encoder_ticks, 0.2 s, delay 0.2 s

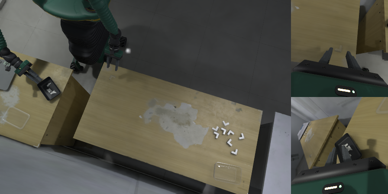R joints 17 65 22 82 65 40 83, 643 -18 856, 32 78 -54, 63 -60 -49, 20. L joints 36 30 -16 132 94 31 41, 397 432 868, 50 -3 -87, -6 -100 0, 50. Torso joints 624. Base. Camera 865 812 2178, -25 -7 -97, -31 95 1
2246,2793,2296,2985,2792,2501,2997,20,2453,2394,1871,3547,3112,2400,2511,50,624,0,0,2048

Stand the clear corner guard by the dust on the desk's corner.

done
